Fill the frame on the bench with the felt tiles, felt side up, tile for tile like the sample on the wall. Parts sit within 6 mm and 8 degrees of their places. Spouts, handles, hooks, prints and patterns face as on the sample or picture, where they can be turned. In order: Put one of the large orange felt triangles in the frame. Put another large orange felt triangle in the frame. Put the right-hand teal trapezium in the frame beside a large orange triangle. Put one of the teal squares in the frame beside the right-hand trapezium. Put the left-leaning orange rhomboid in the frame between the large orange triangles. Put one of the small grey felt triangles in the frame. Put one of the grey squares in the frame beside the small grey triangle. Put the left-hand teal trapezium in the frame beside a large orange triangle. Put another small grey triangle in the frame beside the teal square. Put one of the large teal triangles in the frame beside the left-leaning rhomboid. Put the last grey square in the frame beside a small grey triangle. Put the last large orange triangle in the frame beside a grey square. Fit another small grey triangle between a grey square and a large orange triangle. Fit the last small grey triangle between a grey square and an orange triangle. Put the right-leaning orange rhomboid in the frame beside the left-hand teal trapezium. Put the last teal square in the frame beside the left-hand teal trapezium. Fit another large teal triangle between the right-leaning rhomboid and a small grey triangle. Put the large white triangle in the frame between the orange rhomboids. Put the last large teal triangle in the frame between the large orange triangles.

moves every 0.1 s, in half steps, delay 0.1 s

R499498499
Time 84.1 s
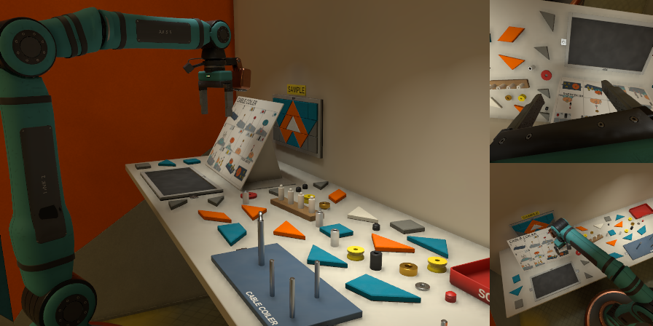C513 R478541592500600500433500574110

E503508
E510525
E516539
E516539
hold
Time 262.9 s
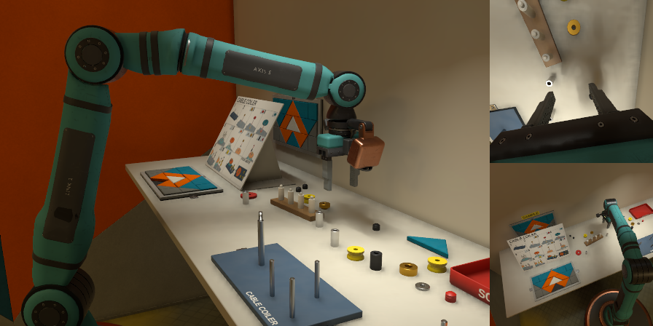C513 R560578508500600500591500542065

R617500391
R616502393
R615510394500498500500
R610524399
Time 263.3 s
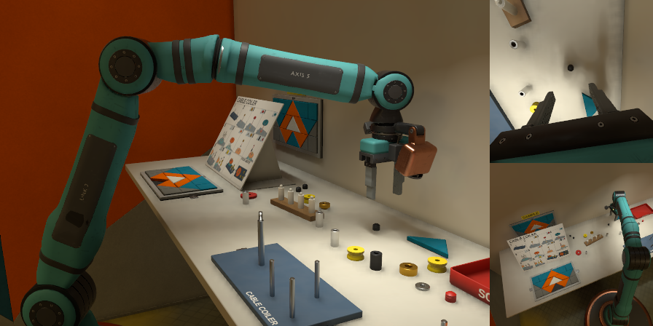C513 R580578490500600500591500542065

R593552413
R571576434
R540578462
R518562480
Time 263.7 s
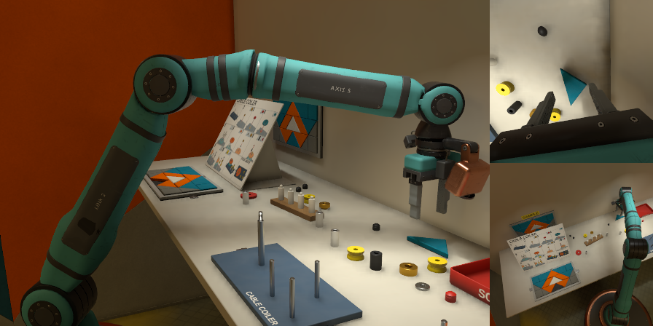C513 R598586474499600501590501543065

R503534493
hold
hold
R497498501
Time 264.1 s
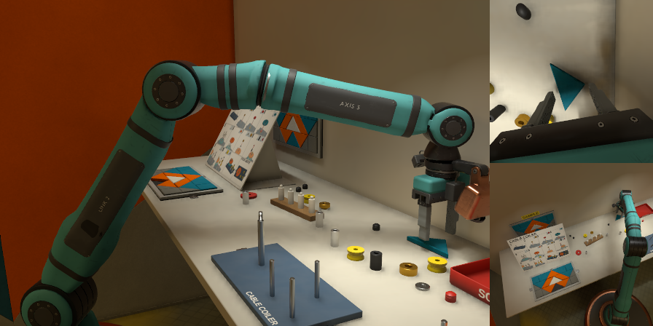C513 R600594472499600500590500543065

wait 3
R496496503
R494494504
hold
hold
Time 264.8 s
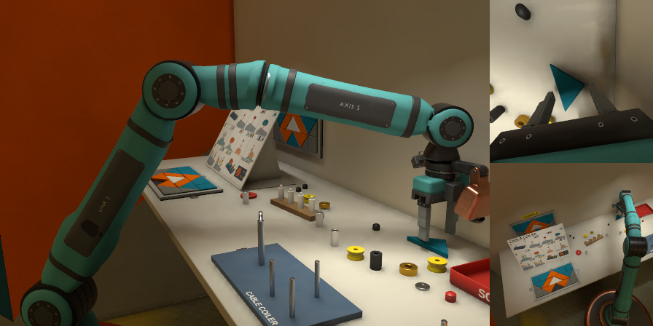C513 R600594472499600500590500543065

hold
R498508499
R500518500498500499496
R500524500
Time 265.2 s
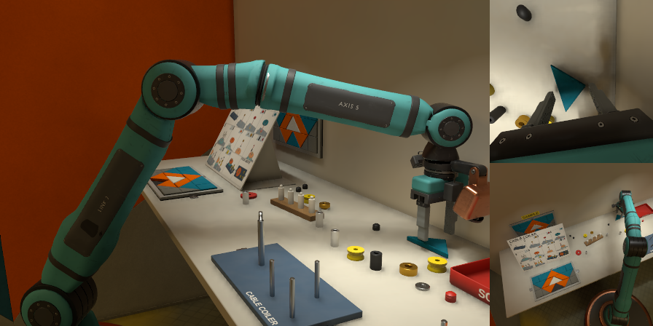C513 R600595472499600500590500543065

R499520502500500500496
R497512501
R496506498501500498496
hold
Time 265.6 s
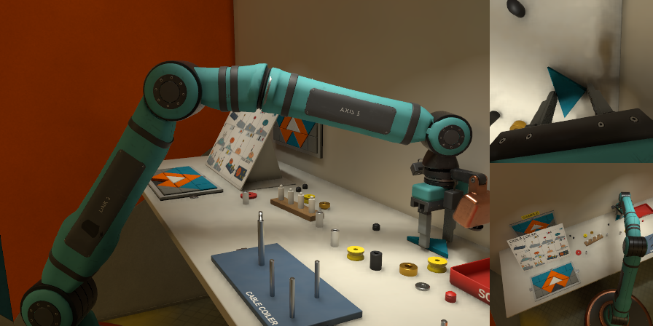C513 R600599472499600500590501543055

R498500499500500500496
R498500499500500500500
hold
R497500501500500500496
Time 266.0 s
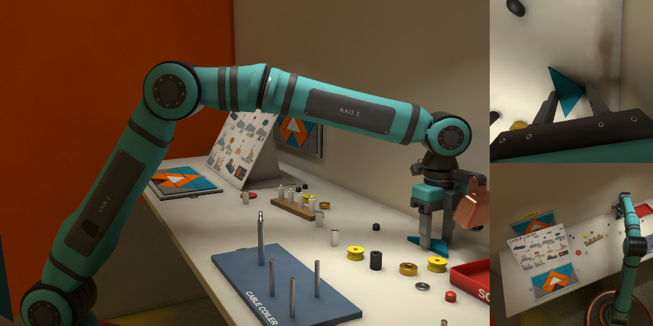C513 R600599472500600500590500543052

R497496501
R497480501500500500496
R496456503500500500506
R483422512500500500506
